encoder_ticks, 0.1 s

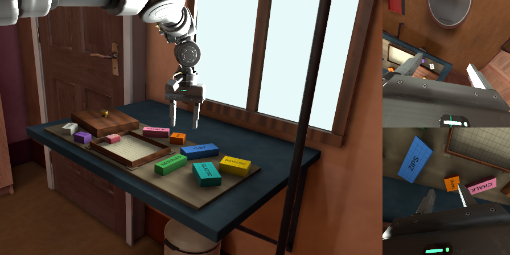R joints 96 26 -125 55 -65 23 109, 651 -374 77, 0 0 -100, -23 97 0, 56. L joints 129 7 -85 128 -71 36 -141, 315 34 338, 0 0 -100, 0 100 0, 110. Torso joints 687. Camera -203 -779 407, 86 38 -34, 42 -90 5
3143,2346,623,2672,1303,2306,3282,56,3512,2129,1085,3505,1239,2452,443,110,687

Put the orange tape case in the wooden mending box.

3133,2342,626,2672,1309,2299,3285,56,3513,2129,1085,3505,1240,2453,444,110,687
